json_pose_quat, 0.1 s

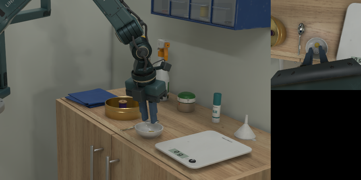R 461 177 59, 10 22 -97, 91 -42 0, 20. Camera 653 -1047 508, -18 94 -28, 98 20 2
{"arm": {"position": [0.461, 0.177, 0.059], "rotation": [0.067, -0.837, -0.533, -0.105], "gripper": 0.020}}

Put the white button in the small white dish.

{"arm": {"position": [0.458, 0.168, 0.056], "rotation": [0.066, -0.837, -0.533, -0.104], "gripper": 0.000}}
